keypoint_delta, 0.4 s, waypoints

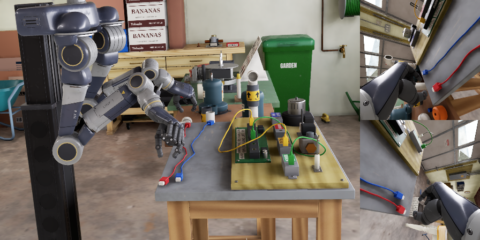R -61 467 1474, -16 86 -48, 92 -4 -39, 17, tips 15 24 124, 15 69 125, 6 43 74, -10 40 66, -21 39 59. L 3 479 2085, 12 87 49, -99 5 14, 18, tips 15 -24 124, 15 -69 125, 6 -43 74, -10 -40 66, -21 -39 60. Base. Camera 556, -1 24 97, 100 5 0

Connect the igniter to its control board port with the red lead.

R490554512489471463482474470t500500500i500500500m500500500l500500500 L492543487513471538503475534t501500500i500500500m500500500r500500499l500500499 B500500500
